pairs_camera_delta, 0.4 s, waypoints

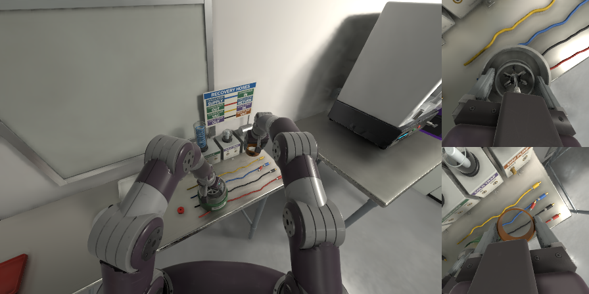R 168 -2 863, -1 47 88, 100 -3 3, 76. L -42 200 831, 11 48 87, 95 21 -23, 86. Base. Camera 817, 0 -73 -69

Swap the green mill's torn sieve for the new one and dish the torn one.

R: position x=+0 y=+0 z=+0 grip=-10 | L: position x=+0 y=-24 z=-23 rotation rx=+0.1 ry=+0.0 rz=+0.0 | base forward=+0 left=+0 turn_left=+0.0
